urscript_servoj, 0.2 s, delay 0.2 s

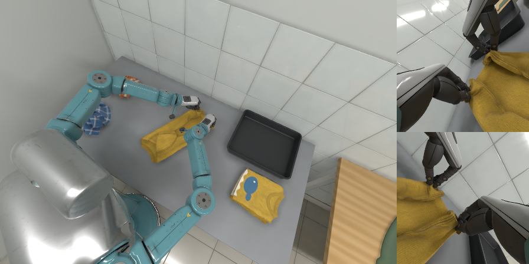R joints 93 3 -85 66 23 -56 58, 728 55 848, 41 -1 -91, 86 34 38, 0, tips 16 41 125, 22 53 126, 5 48 125. L joints 108 42 -108 86 37 -28 56, 732 194 847, 41 -2 -91, -83 41 -38, 0, tips 16 -39 125, 22 -53 126, 3 -46 123. Torso joints 165. Base. Camera 314 -259 1692, 34 33 -88, 78 -62 7
servoj([1.6243, 0.0504, -1.4791, 1.1596, 0.4028, -0.9740, 1.0167]) # right
rq_move(255) # right
set_thumb([0.016, 0.041, 0.125]) # right
set_index([0.022, 0.053, 0.126]) # right
set_middle([0.005, 0.048, 0.125]) # right
servoj([1.8826, 0.7255, -1.8785, 1.5083, 0.6528, -0.4930, 0.9740]) # left
rq_move(255) # left
set_thumb([0.016, -0.039, 0.125]) # left
set_index([0.022, -0.053, 0.126]) # left
set_middle([0.003, -0.046, 0.123]) # left
set_torso([0.165])
set_base([0.000, 0.000, 0.0000])

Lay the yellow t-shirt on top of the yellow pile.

servoj([1.6082, 0.1259, -1.4586, 1.3122, 0.3582, -1.1962, 1.1317]) # right
set_thumb([0.021, 0.080, 0.103]) # right
set_index([0.019, 0.028, 0.112]) # right
set_middle([0.005, 0.035, 0.117]) # right
servoj([1.9900, 0.5885, -2.0641, 1.3762, 0.9324, -0.2696, 0.7868]) # left
set_thumb([0.020, -0.079, 0.102]) # left
set_index([0.017, -0.022, 0.110]) # left
set_middle([0.005, -0.038, 0.118]) # left
